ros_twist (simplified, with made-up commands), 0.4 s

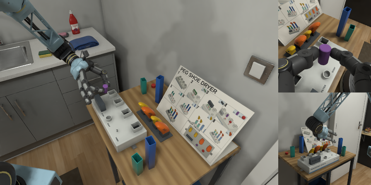R 564 -163 267, -32 -81 -50, -94 35 3, 18, tips 0 -22 175, 30 95 176, 0 19 178, -30 95 176. Base. Camera -33 -449 753, 75 15 -64, 17 -99 -3

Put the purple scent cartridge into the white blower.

twist: {linear: {x: -0.049, y: 0.012, z: -0.100}, angular: {x: -0.30, y: 0.09, z: 0.64}}
gripper: {position: 0.003}
thumb: {thumb_x: 0.000, thumb_y: -0.004, thumb_z: 0.002}
index: {index_x: 0.000, index_y: 0.000, index_z: 0.000}
middle: {middle_x: 0.000, middle_y: 0.005, middle_z: 0.003}
ring: {ring_x: 0.000, ring_y: 0.000, ring_z: 0.000}
cmd_vel: {linear: {x: 0.000, y: 0.000}, angular: {z: 0.000}}
